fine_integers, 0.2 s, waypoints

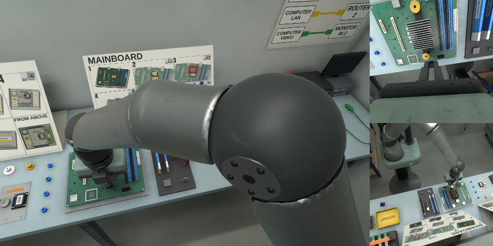R 426 358 87, 0 0 -100, -8 -100 0, 12. Base. Camera 135 258 668, 60 -20 -78, -24 -97 6
42595,35784,8743,31357,-1213,49,1198,0,0,0

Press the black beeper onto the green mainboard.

42553,40887,8135,31419,-673,13,0,-12,-1,0
